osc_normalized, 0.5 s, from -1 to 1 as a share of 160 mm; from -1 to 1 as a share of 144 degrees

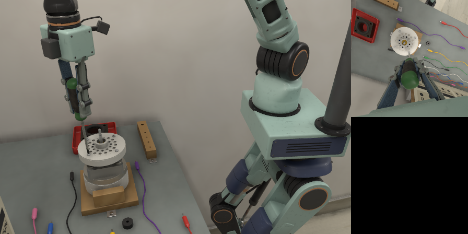R 558 158 298, 0 1 -100, -74 67 1, 26. Base. Camera 385 810 642, -6 -86 -51, -100 7 0

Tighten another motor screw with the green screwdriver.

[-0.008, -0.006, 0.000, 0.003, -0.008, 0.416, 1.00, 0.000, 0.000, 0.000]
